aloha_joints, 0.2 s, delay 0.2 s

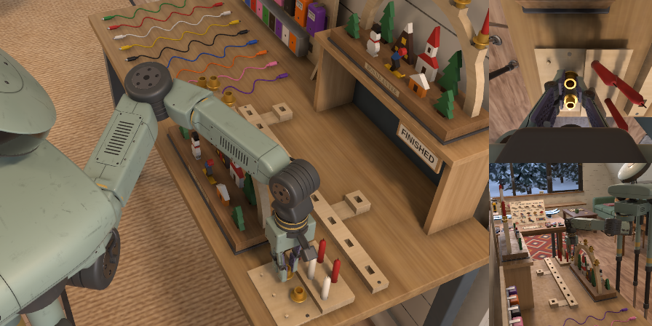R joints -33 105 86 126 76 84 20, 554 -202 50, 0 0 -100, 93 -38 0, 18. Torso joints 610. Base. Camera -19 -601 1004, 54 49 -69, 68 -74 1
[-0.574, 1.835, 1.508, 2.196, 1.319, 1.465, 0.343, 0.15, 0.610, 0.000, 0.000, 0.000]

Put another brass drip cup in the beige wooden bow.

[-0.613, 1.890, 1.384, 2.160, 1.204, 1.541, 0.388, 0.00, 0.610, 0.000, 0.000, 0.000]
